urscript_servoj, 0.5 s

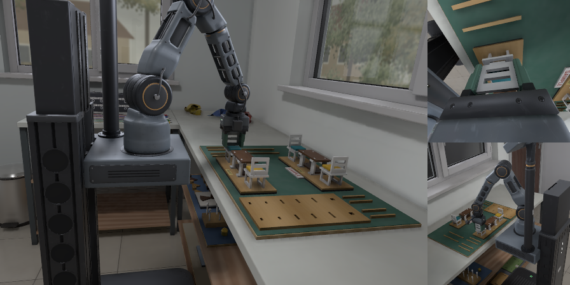R joints -22 20 131 1 29 -69, 373 130 87, 0 1 -100, 100 0 0, 51. Torso joints 465. Base. Camera 49 -905 372, 23 94 -26, 97 -22 6
servoj([-0.3884, 0.3512, 2.2784, 0.0214, 0.5087, -1.1999])
rq_move(115)
set_torso([0.465])
set_base([0.000, 0.000, 0.0000])

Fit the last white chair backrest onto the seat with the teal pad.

servoj([-0.3918, 0.3861, 2.2788, 0.0151, 0.4726, -1.1916])
rq_move(142)
